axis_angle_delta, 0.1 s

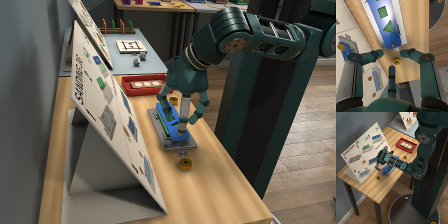R 139 -302 89, -1 -1 -100, 58 82 -1, 45, tips 0 -31 151, 26 15 151, -27 15 151. Base. Camera 673 -388 432, -86 8 -51, 5 100 9

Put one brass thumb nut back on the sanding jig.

position: 4.4 0.9 -0.9; rotation: 0.09 -0.07 0.99 5.0; gripper: 3.5; thumb: 0.0 0.6 -0.1; index: -0.7 -0.4 -0.2; middle: 0.8 -0.4 -0.2
base: 0.0 0.0 0.0
